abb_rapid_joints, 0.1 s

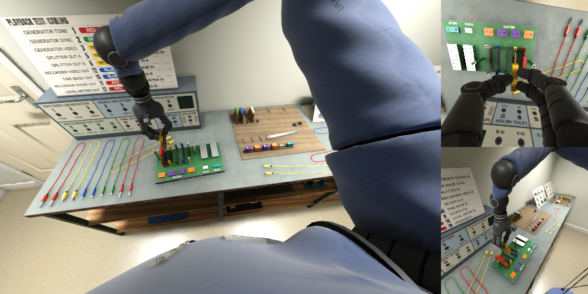R joints 114 0 -109 103 -67 19 99, 622 208 218, 0 -1 -100, -8 100 -1, 5, tips 0 -14 175, 15 13 177, -15 13 177. Torso joints 703. Base. Head -7 52. Camera 132 -11 712, 61 -7 -79, -12 -99 0
MoveAbsJ [113.6,-0.2,-108.6,103.3,-66.9,18.6,99.0], vmax, fine, tool0;
g_MoveTo 5.0;
Set_thumb [0.0,-14.2,175.3];
Set_index [15.2,13.4,177.1];
Set_middle [-15.2,13.3,177.3];
Set_torso [703.4];
Set_base [0.0,0.0,0.0];
Set_head [-7.0,51.8];

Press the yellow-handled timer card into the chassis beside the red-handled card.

g_MoveTo 0.0;
Set_thumb [0.0,18.8,155.4];
Set_index [15.2,-14.0,163.7];
Set_middle [-15.2,-15.2,162.9];
Set_base [0.1,0.0,0.0];
